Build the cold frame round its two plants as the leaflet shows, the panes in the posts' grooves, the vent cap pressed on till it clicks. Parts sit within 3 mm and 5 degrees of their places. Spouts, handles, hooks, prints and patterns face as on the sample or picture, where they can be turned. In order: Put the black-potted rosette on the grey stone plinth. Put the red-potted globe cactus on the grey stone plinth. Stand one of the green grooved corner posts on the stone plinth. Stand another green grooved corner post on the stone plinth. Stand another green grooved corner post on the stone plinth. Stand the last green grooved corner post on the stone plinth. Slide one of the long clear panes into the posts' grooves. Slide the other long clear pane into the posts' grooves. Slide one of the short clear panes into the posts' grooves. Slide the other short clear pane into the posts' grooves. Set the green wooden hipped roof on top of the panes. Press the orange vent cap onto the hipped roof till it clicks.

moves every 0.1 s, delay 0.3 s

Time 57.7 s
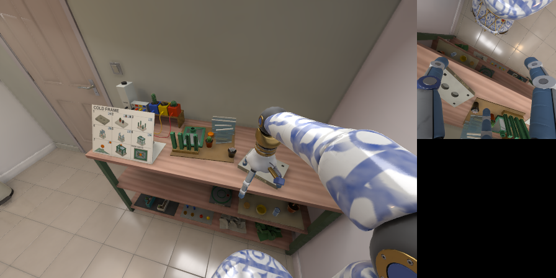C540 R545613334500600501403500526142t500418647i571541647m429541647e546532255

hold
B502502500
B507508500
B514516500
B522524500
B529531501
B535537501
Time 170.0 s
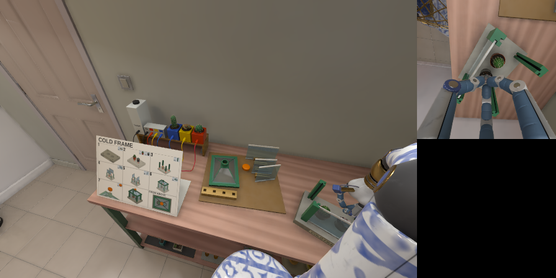C540 R625630320503600505557494582010t500486646i511506645m489506645e563536272

R502501546499493501500
R501501540499494501500
R501501533499496501500
R501500523500497501500e504512518
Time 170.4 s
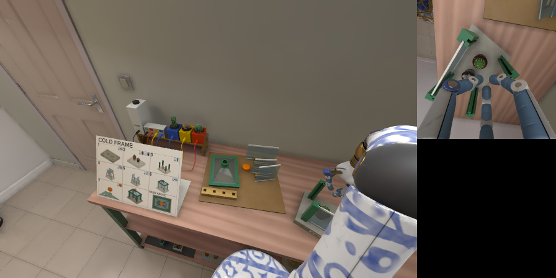C540 R626630338501600502549498587014t500484647i513507647m487508646e568542285

R501500516
R500500508
hold
hold
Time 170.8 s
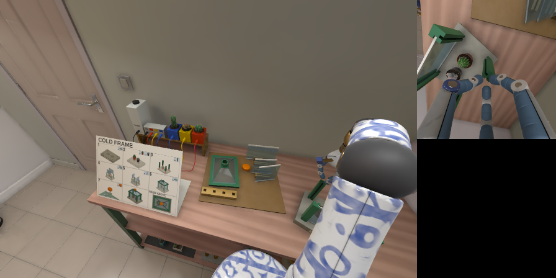C540 R626630348500600500545500589014t500484647i513507647m487508647e571547292

hold
R501504500t500503500i498499500m502499500
R501508500t500505500i496498500m504498500
R501510500t500505500m504497500
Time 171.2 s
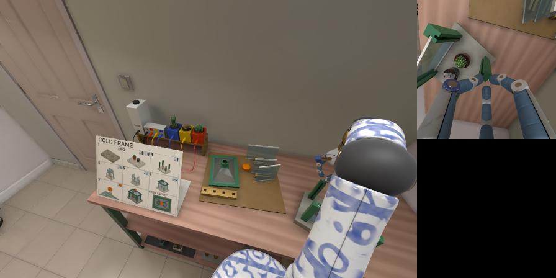C540 R626630349500600501545499589014t500484647i513507647m487508647e571548293

R500509500t500505500i495498500m504497500
R500509499t500505500i495497500m504497500
R500509500t500505500m505498500
R499507500t500505500i496497500m505498500
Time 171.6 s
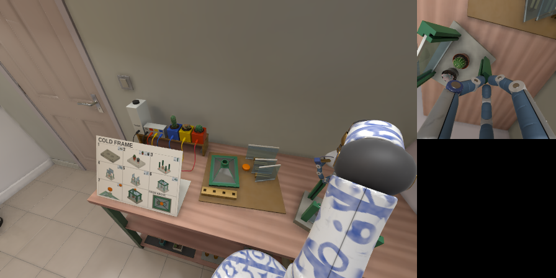C540 R627633349500600501545499589006t500489647i510506647m490506647e571549294

R499508500t500511494i486492491m514492491
R499510499t500521486i474485479m526485479
R498512499t500520487i475485480m525485480
R499514500t500520488i475485481
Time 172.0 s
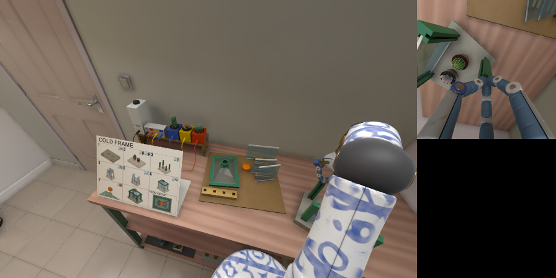C540 R627635349500600501545499589000t500493647i507504647m493504647e572549295

R499515500t500520488i474485480m525485480
R499518500t500521487i474484479m526485479
R500519501t500522486i473484478m527484478
Ri472483477m528484477
